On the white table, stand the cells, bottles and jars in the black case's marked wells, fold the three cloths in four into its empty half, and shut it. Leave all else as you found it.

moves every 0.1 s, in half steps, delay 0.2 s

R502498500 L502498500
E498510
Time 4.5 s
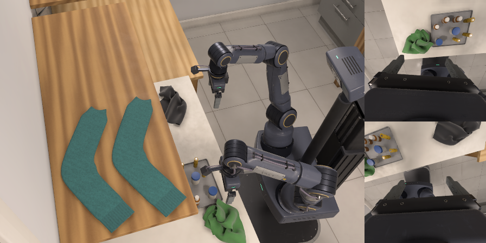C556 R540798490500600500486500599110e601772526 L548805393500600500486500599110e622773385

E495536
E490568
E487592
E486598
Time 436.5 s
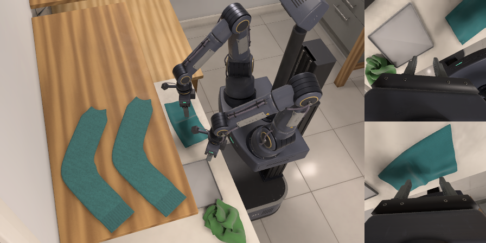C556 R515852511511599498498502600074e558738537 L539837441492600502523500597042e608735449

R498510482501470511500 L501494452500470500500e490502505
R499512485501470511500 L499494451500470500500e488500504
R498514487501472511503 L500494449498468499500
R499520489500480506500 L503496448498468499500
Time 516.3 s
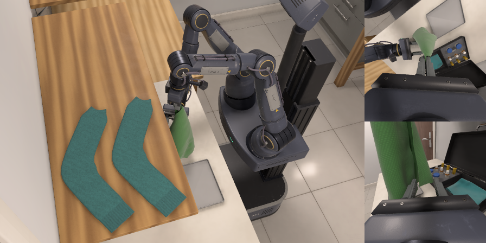C556 R498831462485516402401500515044e521754556 L504783462500600500472500404002e576745485

hold
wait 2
R498498499
R494498498
R492498497
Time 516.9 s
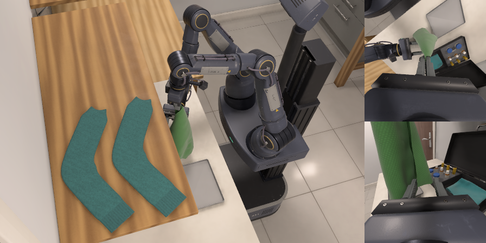C556 R498831462485516402401500515044e521754556 L504783462500600500472500404002e576745485

R491498497500502500494
R491498497
R492498497500500500487
R492498497
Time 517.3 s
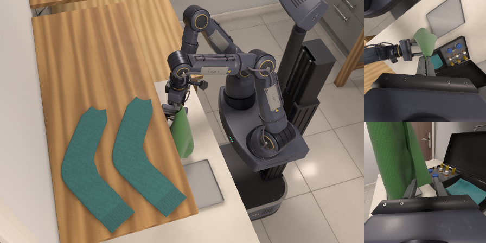C556 R496831461485516402401500516044e521755556 L504783462500600500472500404002e576745485

R495500496500500500491
R497500497
R496500499500500500494
R496500499
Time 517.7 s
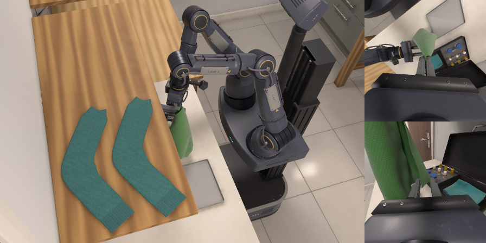C556 R494831461485516402401500515024e520755555 L504783462500600500472500404002e576745485

hold
R501498498
hold
hold
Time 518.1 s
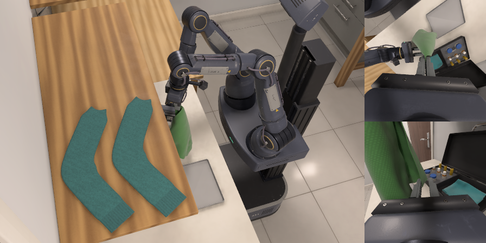C556 R493831461485516402401500515018e520755555 L504783461500600500472500404002e576745485

hold
hold
hold
hold
